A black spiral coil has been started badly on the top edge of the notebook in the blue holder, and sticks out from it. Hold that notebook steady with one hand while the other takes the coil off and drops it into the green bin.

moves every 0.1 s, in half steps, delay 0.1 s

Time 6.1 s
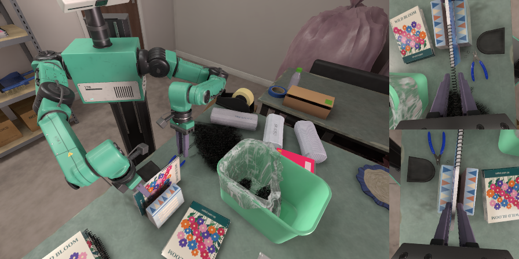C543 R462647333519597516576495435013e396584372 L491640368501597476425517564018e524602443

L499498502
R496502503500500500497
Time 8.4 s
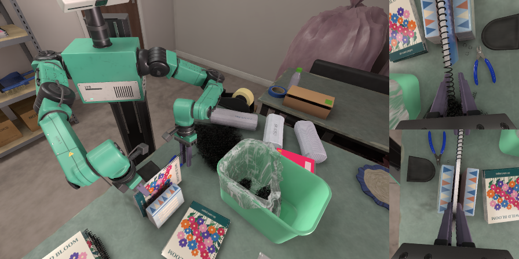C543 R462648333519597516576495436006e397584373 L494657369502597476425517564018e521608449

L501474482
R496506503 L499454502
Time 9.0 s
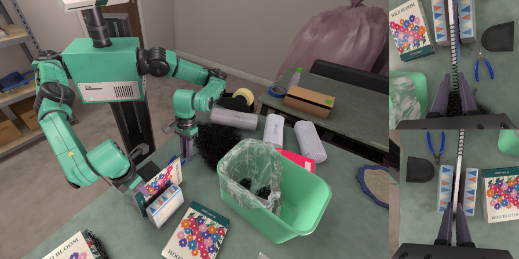C543 R462648333520597515576495435006e396584372 L495645368502597476425518563018e523605445

L480472507
L467498502
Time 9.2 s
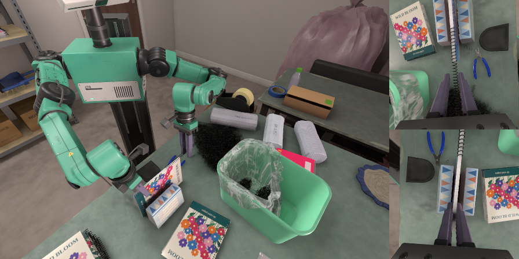C543 R462648333520597515576495435006e396584372 L494641369502597476425518563018e524603445

L481524501
L501542503
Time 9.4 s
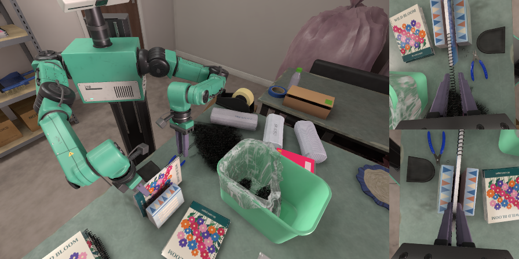C543 R462648333520597515576495435006e396584372 L491642369503597476425518563018e525601443

L510550503
L511550504
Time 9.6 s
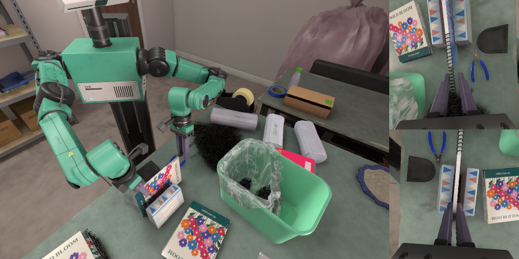C543 R462648333519597516576495436006e396584372 L492647369502597476425517563018e524603444

L511550504
L512546500
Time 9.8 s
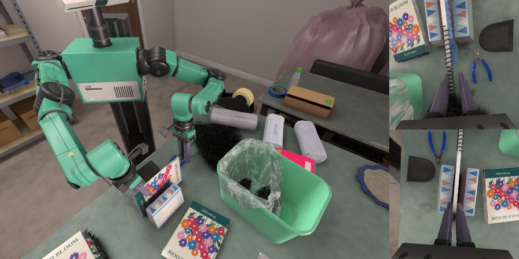C543 R462648333519597516577495436006e396584372 L493652369502597476425517563018e523606447

L509526484
L505502471
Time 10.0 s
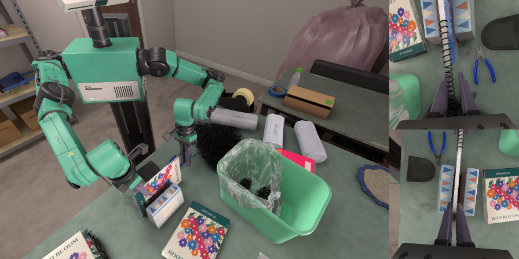C543 R462648333519597516576495436006e396584372 L494657369502597477425517564018e522607448

L501476482
L499456502
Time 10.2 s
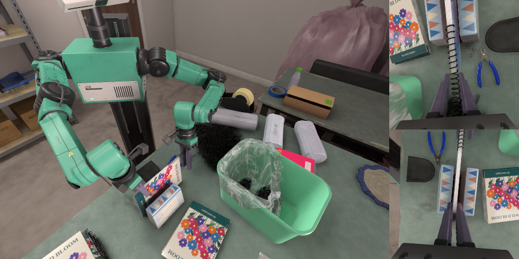C543 R462648333520597515576495435006e397584372 L495656365502597476425517564018e523606445

L498446512
L498446515
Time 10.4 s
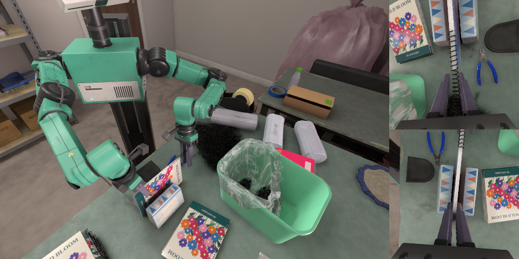C543 R462648333520597515576495435006e397584372 L495651366502597476425518563018e523605445

L498448515
L495452513
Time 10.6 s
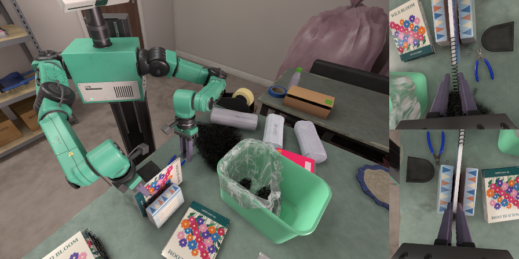C543 R462648333520597515575495435006e396584372 L495645368502597476425518563018e524604445

L480472507
L469498501
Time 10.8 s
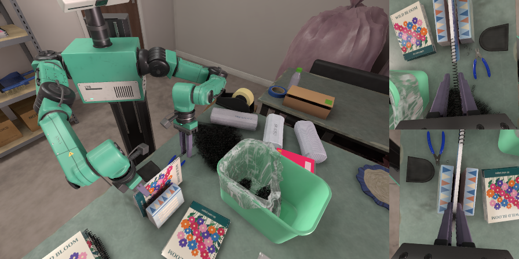C543 R462648333520597515576495435006e396584372 L494641369502597476425518563018e524603445

L481524501
L499542502
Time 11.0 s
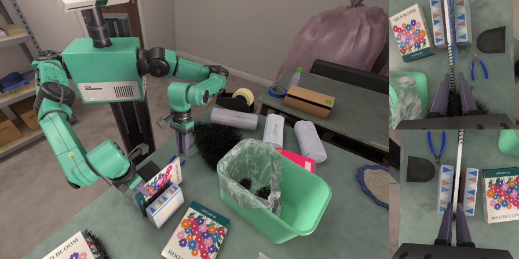C543 R462648333520597515576495435006e396584372 L491642369503597476425518563018e525600443

L510550503
L512550502
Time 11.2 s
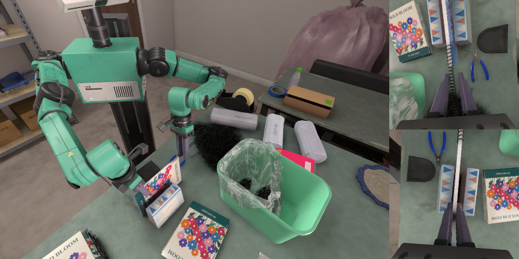C543 R462648333519597516576495436006e396584372 L492647369503597476425518563018e524602444

L511550504
L511546501
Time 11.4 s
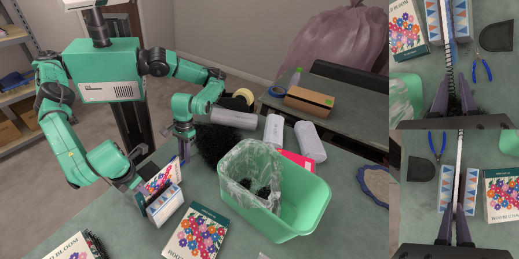C543 R462648333519597516576495436006e396584372 L493653369502597476425517563018e523605447

L509526484
L505500471
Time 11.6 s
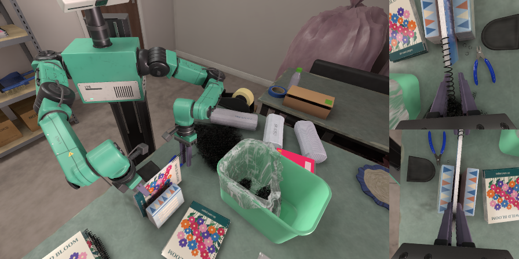C543 R462648333519597516576495436006e396584372 L494657369502597477425517564018e522607448

L502464485
L499434506
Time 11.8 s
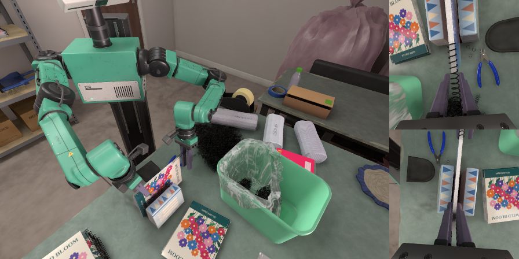C543 R462648333520597516576495435006e396584372 L495656365502597476425517564018e523605445

L498422520
L495426520
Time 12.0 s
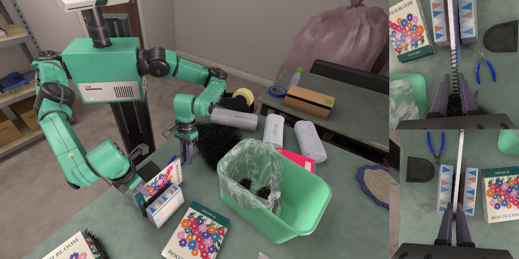C543 R462648333520597515575495435006e397584372 L495648367502597476425518564018e524603445

L489456512
L484486505
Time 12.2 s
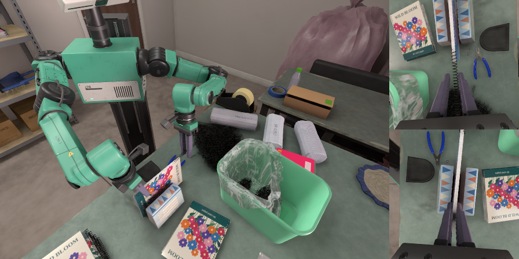C543 R462648333520597515576495435006e396584372 L494641369502597476425518563018e524602445

L487498502
hold
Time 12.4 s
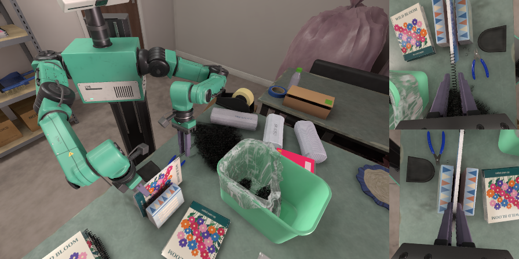C543 R462648333520597515576495435006e396584372 L493640369502597476425518563018e525601444

hold
hold
L491502500
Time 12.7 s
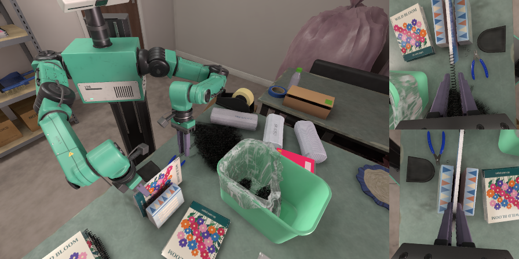C543 R462648333520597515576495435006e396584372 L493640369502597476425517563018e525600444

L485506498499502502500
L491518500
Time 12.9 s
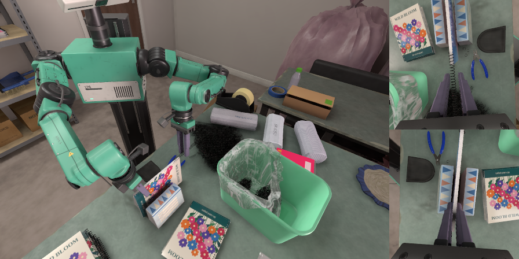C543 R462648333520597515576495435006e396584372 L492641369502597476425517563018e525600443

L502530501
L506534501
